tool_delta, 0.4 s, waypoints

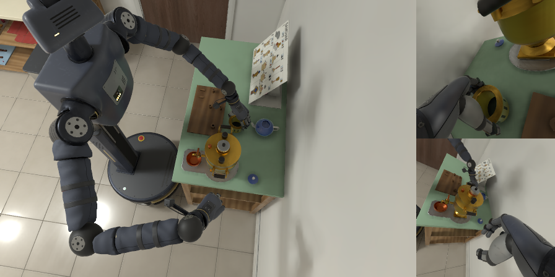R 12 970 153, 0 100 0, 62 0 78, 34, tips 15 22 125, 23 71 125, 7 71 126, -10 40 66, -21 39 59. L 174 1251 648, 0 100 0, -70 0 72, 88, tips 15 7 124, 21 -98 125, 4 -96 126, -12 -95 122, -27 -95 107. Base. Camera 1313, 1 92 40, 100 -1 0

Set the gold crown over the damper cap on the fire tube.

R500500500500500500499t500500500i500500500m500500500r500500500l501500499 L500500500500500500482t500487503i499513501m500506500r500502500l500501501 B500500500
